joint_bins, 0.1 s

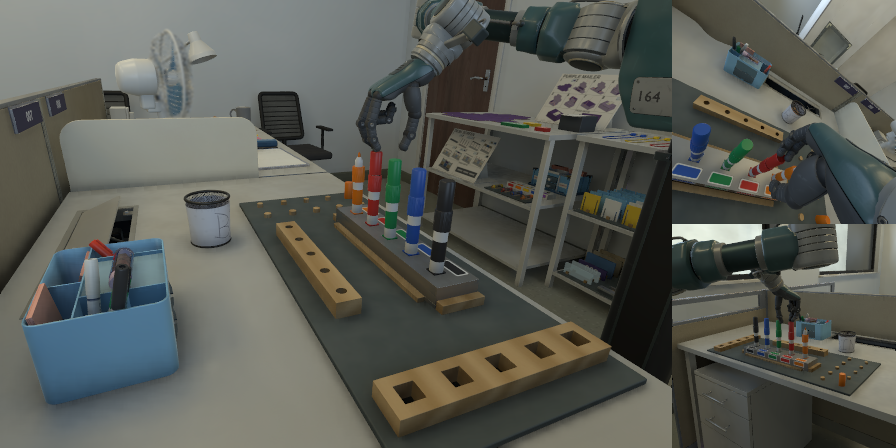R joints 109 64 -109 130 -123 78 -94, 483 -196 188, 1 0 -100, 97 -25 1, 34, tips 15 22 124, 24 71 125, 7 71 125, -10 40 66, -21 39 59. Torso joints 623. Base. Camera 840 393 304, -38 -85 -36, -92 40 3

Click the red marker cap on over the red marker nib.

126 129 127 128 125 127 129 90 128 128 128 128 128 128 128 128 128 128 128 128 128 128 128 128 128 128 128
